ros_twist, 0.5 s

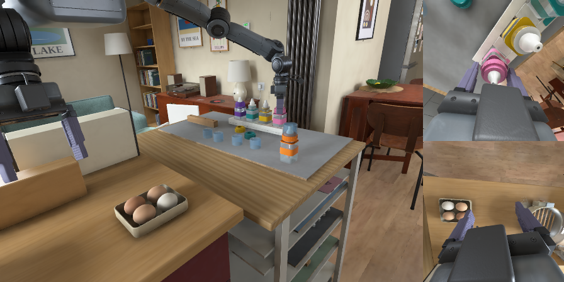R 385 -342 279, 33 -9 -94, -2 -100 9, 94. L 453 639 121, 0 0 -100, -25 97 0, 64. Base. Camera 805 -491 436, -52 77 -37, 84 53 -7

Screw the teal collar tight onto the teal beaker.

right_twist: {linear: {x: 0.000, y: 0.000, z: 0.000}, angular: {x: 0.00, y: 0.00, z: 0.00}}
right_gripper: {position: 0.094}
left_twist: {linear: {x: -0.004, y: -0.007, z: 0.073}, angular: {x: 0.00, y: 0.00, z: 0.56}}
left_gripper: {position: 0.064}
cmd_vel: {linear: {x: 0.000, y: 0.000}, angular: {z: 0.000}}
